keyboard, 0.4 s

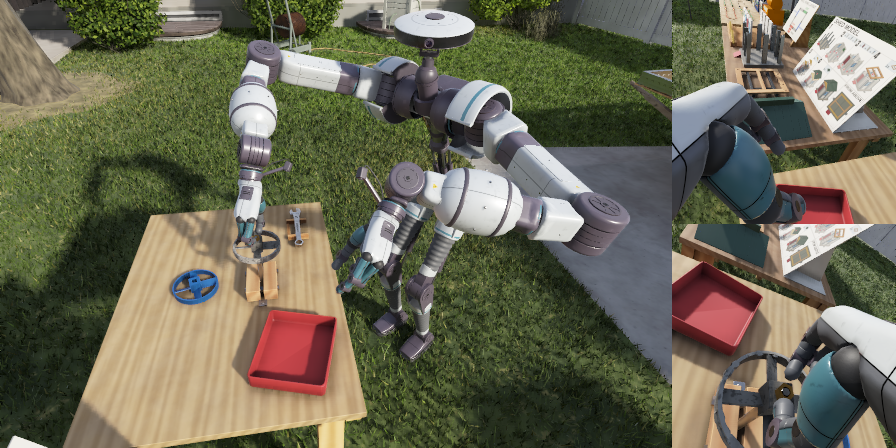R -231 722 911, 1 100 0, -22 0 -98, 13, tips 24 35 133, 26 82 135, 9 54 92. L 14 617 648, -64 76 -8, -13 -1 99, 34, tips 21 -20 153, 22 -95 154, 8 -54 93. Base. Camera 1786, 0 59 81, 100 -1 0

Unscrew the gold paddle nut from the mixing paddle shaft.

R> w2 e31
